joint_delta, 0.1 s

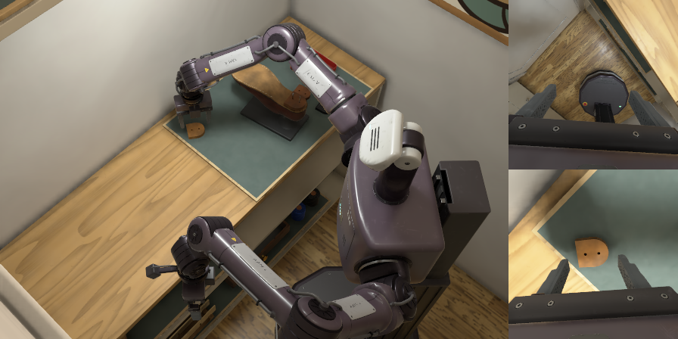R joints -60 135 16 72 -44 35 16, 528 -498 63, 0 0 -100, -98 -20 0, 73. L joints 139 26 -127 99 -72 40 155, 490 149 276, 0 0 -100, 0 -100 0, 110. Torso joints 699. Base. Camera 386 670 1669, -2 -52 -85, -100 2 1

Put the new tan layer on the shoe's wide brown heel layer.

R511499499503490503495500 L508498502496492509495500 T487 B500500500
